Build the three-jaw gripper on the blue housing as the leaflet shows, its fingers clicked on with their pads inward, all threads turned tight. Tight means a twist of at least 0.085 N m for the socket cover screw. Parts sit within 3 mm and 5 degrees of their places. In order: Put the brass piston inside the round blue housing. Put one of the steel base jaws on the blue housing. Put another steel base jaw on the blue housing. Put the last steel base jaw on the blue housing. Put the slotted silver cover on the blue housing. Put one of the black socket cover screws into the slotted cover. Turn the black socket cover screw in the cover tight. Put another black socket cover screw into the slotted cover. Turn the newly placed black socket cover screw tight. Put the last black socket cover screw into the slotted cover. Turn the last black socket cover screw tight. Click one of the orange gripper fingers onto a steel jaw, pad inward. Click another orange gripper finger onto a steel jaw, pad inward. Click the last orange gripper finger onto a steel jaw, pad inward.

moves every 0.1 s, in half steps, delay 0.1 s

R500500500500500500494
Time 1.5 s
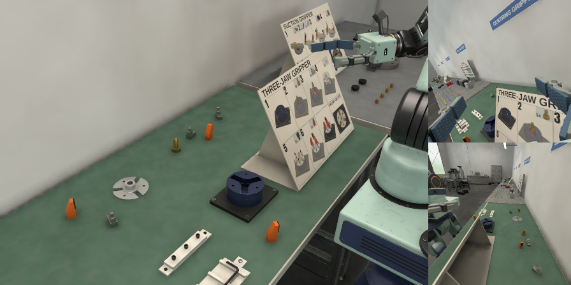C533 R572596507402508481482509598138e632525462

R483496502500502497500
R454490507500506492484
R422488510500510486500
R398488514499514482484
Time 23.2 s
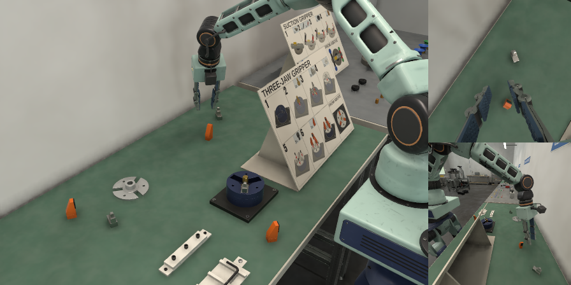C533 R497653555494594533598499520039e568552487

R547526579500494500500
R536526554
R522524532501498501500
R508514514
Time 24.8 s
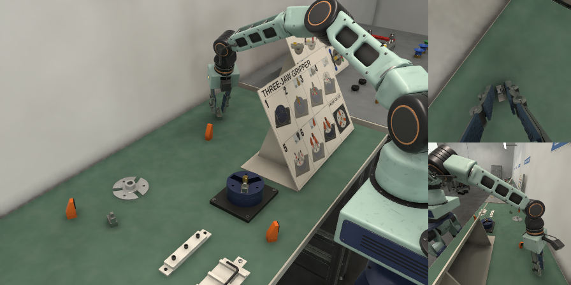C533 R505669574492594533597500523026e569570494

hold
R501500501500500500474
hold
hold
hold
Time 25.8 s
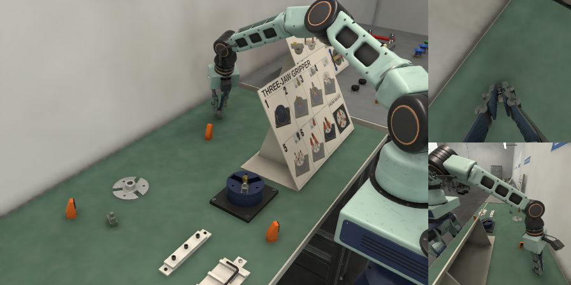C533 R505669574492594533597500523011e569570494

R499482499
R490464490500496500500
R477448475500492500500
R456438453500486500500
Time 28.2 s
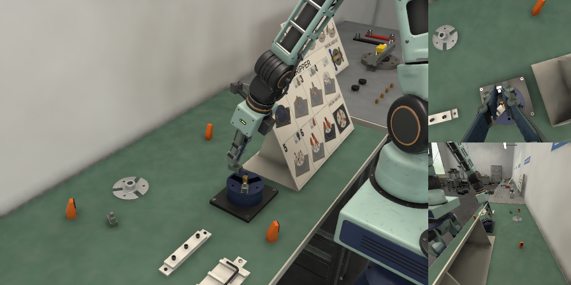C533 R513650468473594521561500579011e580510447

R501514499
hold
hold
R500500500
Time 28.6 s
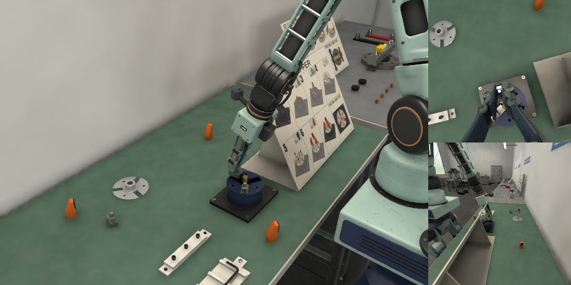C533 R514653467473594521561500579011e577512449

hold
hold
hold
R503502500
R506508497
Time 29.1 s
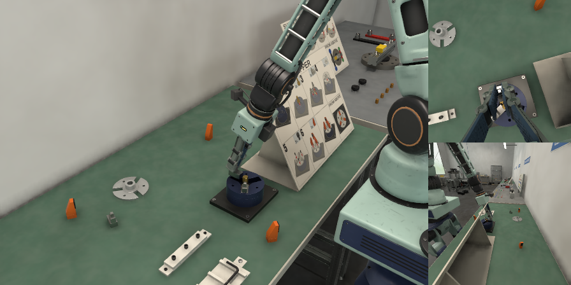C533 R514653467473594521561500579011e577512449

R507510496
R504508499
R501506499
R500504500
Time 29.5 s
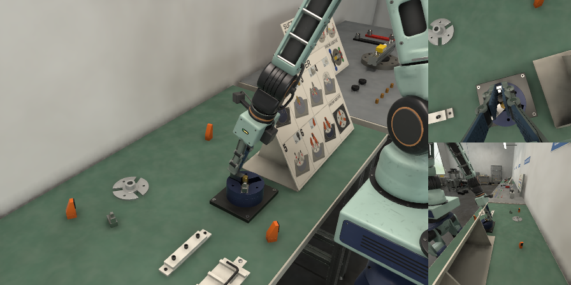C533 R515655467473594521561500579011e576513451

R499502499
R500502500
R501502501
R501504501
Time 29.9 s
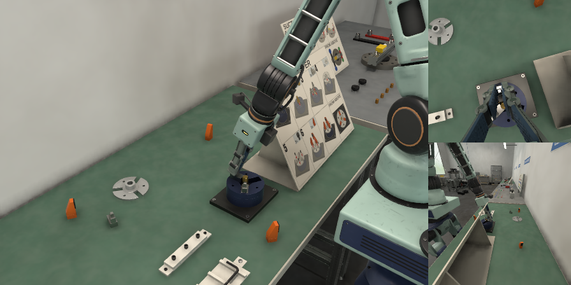C533 R515656467473594521561500579011e576513451

R501508499
R500508500
R500508500
R500508500
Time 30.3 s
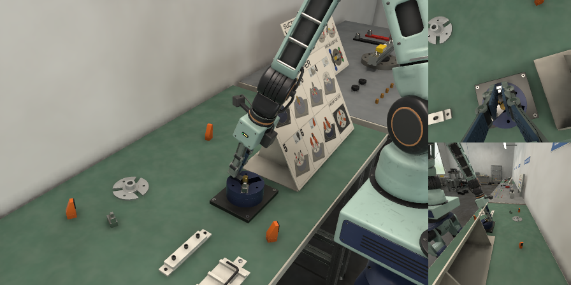C533 R515658467473594521561500579011e575514453

R500510500
R500510500
R500508500
hold
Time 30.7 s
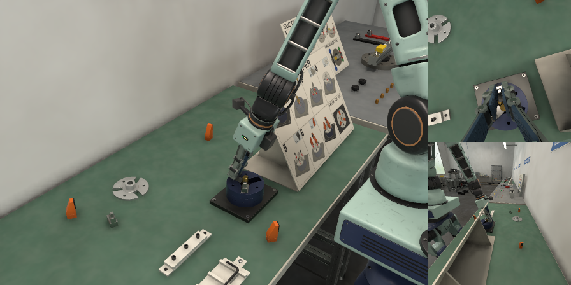C533 R515659467473594521561500579011e574516456

hold
R503504500499500499513
R503502500
R500500500
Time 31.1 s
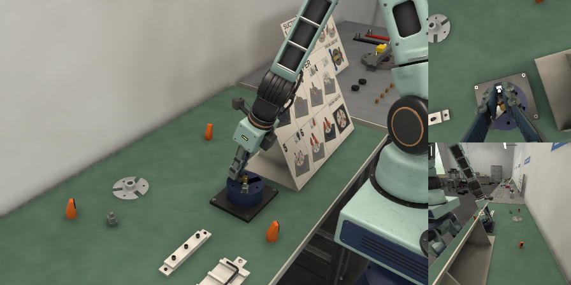C533 R515660467473594521561500579021e574516455

hold
hold
hold
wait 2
R501470501
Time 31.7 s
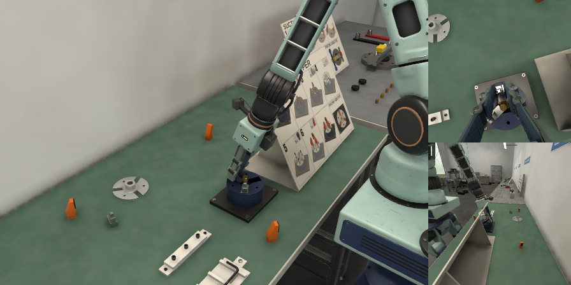C533 R515659467473594520561500579024e574516455

R493442498500500500503
R454446483497508497500e511484476
R413468469492516491505e476520530
R392490461489518488500e442544549
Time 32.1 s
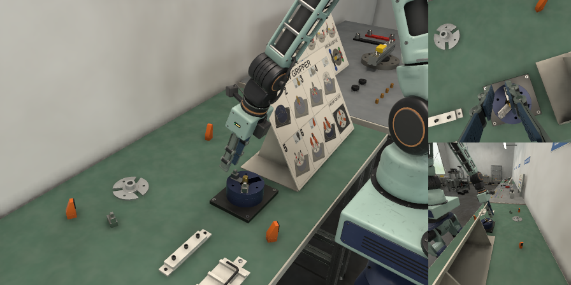C533 R508650464476595520565500576029e577511448

R383500451489518488503
R384508449489520488500
R383510454488520490500
R383514456489520491500
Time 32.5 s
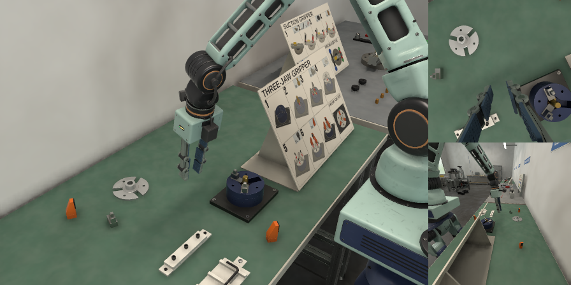C533 R483650454488598514575500566032e560523457

R381514455488520493505
R383518454488520493500
R383520457489520494503
R391522460490518495500
